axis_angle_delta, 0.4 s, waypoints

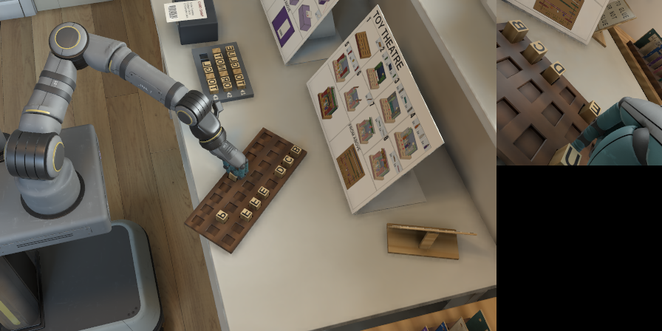R 492 -54 31, 0 0 -100, 64 -76 0, 9, tips 13 24 105, 13 55 105, 5 36 62. Base. Camera 290 -796 1255, 16 52 -84, 97 -26 3

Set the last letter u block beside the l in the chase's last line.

position: 0.0 0.1 1.5; gripper: 0.0; thumb: 0.1 1.2 -0.3; index: 0.1 -1.0 -0.2; middle: 0.0 0.0 -0.5
base: 0.0 0.0 0.0
